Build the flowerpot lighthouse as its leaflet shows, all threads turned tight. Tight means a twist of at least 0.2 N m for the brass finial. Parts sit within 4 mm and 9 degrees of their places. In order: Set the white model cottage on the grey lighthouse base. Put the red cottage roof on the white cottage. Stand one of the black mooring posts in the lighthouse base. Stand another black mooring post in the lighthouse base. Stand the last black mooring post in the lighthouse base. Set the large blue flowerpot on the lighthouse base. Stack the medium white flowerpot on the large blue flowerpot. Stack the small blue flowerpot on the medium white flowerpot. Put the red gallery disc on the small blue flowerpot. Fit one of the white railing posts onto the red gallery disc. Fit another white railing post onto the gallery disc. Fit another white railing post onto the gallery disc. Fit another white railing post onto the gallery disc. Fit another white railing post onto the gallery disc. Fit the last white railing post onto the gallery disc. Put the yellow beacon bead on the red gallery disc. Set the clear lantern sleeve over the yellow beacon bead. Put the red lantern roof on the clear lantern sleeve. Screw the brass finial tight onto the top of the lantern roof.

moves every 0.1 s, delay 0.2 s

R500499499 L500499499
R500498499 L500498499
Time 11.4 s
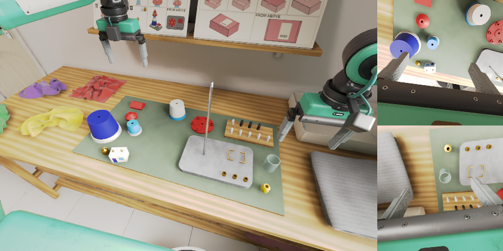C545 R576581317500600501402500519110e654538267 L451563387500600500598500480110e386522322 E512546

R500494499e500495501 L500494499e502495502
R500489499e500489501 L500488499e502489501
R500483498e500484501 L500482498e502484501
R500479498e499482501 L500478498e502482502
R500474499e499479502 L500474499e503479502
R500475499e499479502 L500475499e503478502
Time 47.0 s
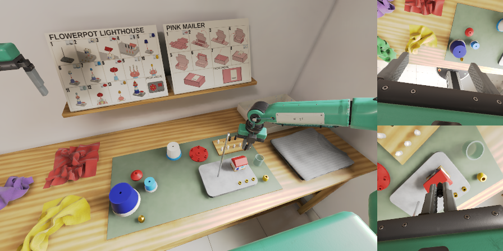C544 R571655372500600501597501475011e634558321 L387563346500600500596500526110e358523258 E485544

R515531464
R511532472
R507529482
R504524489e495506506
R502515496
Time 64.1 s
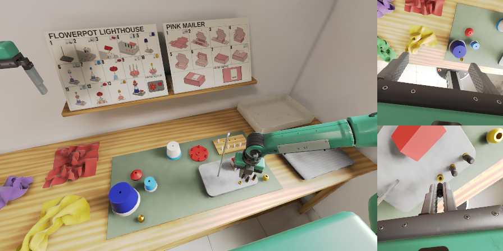C544 R563671347499600500597501475011e636563319 L387562347500600500596500526110e358522259 E485544

R500501499
hold
hold
hold
hold
hold
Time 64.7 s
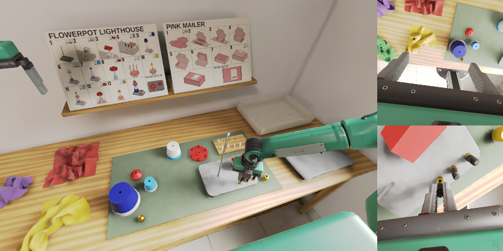C544 R563675346499600500597501475011e635565320 L387562347500600500596500526110e358522259 E485544

R500500500
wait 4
R500499498
hold
hold
hold
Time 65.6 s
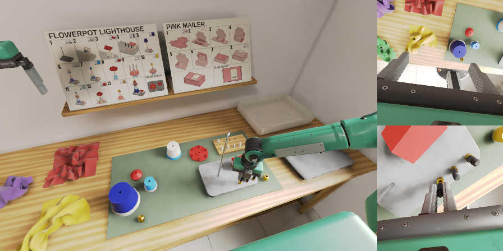C544 R563675346499600500597501475011e634565320 L387562347500600500596500526110e358522259 E485544

R500500499
R500502499
R500504499
R500505499
R500505499
R500505500
R500505499
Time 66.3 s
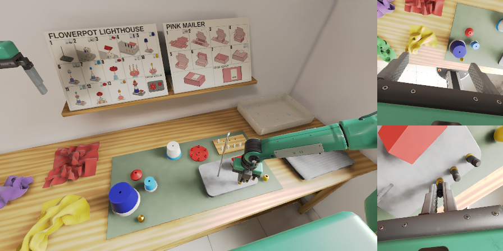C544 R563677346499600500597501475011e634566320 L387562347500600500596500526110e358522259 E485544

R500504499
hold
hold
R501500499500500500512
hold
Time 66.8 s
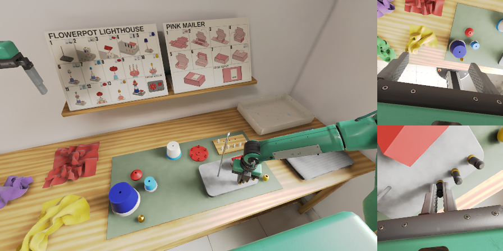C544 R563679347499600500597501475011e633567321 L387562347500600500596500526110e358522259 E485544

R500499499
hold
hold
hold
R500485499 L505510500508500502500
R501471500 L511522500517500505500
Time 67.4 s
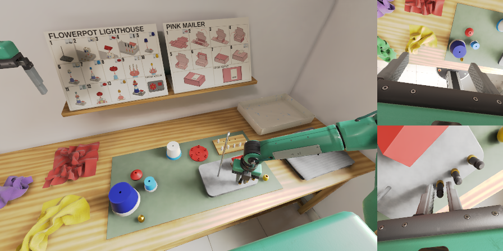C544 R563679346499600500597501475023e633568321 L387562347500600500596500526110e358522259 E485544

R503463502 L518535498526500507500
R508463505e511484489 L523542497531500508500
R521464514e515483483 L527548495529500507500
R533467524 L528550493524500506500
R540470529 L529550490519501504500
